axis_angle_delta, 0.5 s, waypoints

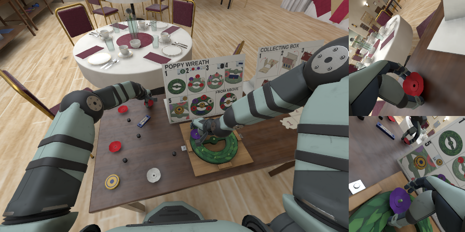R 465 -128 40, 0 1 -100, 93 37 1, 68, tips 13 -2 104, 20 78 105, 5 78 105, -8 34 52. L 703 122 16, 1 0 -100, -99 12 -1, 51, tips 13 -5 104, 20 -69 106, 5 -69 105, -8 -34 54. Base. Camera 131 -4 604, 62 -3 -79, -5 -100 0

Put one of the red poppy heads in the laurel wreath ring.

right position: 0.1 -0.2 1.9; gripper: 6.7; thumb: 0.0 0.2 0.0; index: 0.0 0.1 0.0; middle: 0.0 0.1 0.0; ring: 0.0 0.0 0.3
left position: -2.7 -1.1 2.3; gripper: 3.6; thumb: 0.0 -0.9 0.0; index: -0.1 0.5 -0.1; middle: 0.0 0.4 0.0; ring: 0.0 0.0 -0.3
base: 0.0 0.0 0.0
